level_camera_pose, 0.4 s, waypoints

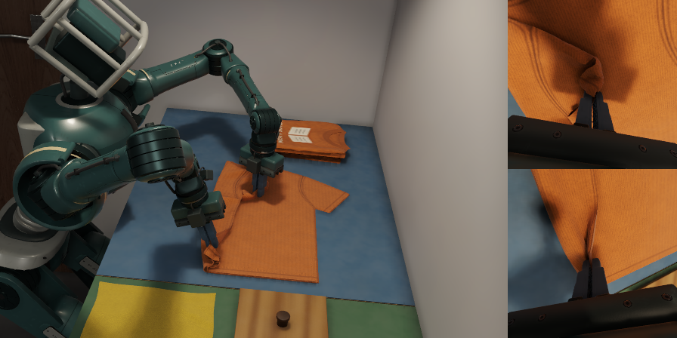R -31 872 1113, 35 94 -3, 94 -35 -6, 3. L 79 885 1363, 0 100 0, 81 0 -59, 4. Base. Camera 1708, 4 51 86, 100 -8 0
R492718528535594497594465494003 L520721591500600500581500441004 B500500500

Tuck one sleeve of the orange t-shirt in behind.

R492717528534594498594466494000 L519719591500600500582500442007
